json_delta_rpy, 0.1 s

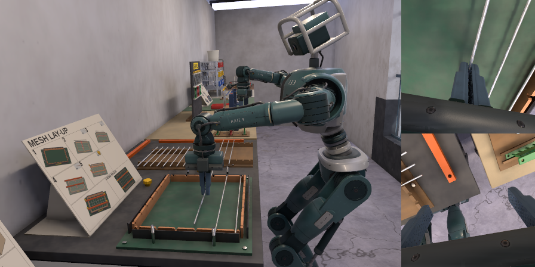R 329 -339 160, -1 -1 -100, -19 -98 1, 110. L 422 495 47, 1 -1 -100, -100 0 -1, 3. Base. Camera 272 1407 436, 17 -96 -22, -99 -16 -5

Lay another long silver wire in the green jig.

{"left": {"position": {"x": 0.1, "y": 0.1, "z": -4.6}, "grip": 0.00}}
